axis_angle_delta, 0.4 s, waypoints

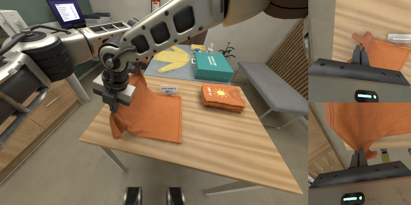R 368 147 167, 7 32 -94, -20 -92 -33, 3. L 628 90 166, 24 13 -96, -20 -96 -18, 3. Base. Head 0 46. Camera 121 0 452, 70 0 -72, 0 -100 0

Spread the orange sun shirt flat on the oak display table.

right position: 0.8 1.7 -2.2; rotation: -0.89 0.36 -0.30 1.5; gripper: 0.0
left position: 0.8 1.7 -2.2; rotation: 0.85 -0.07 -0.52 5.2; gripper: 0.0
head: -0.1 -0.1
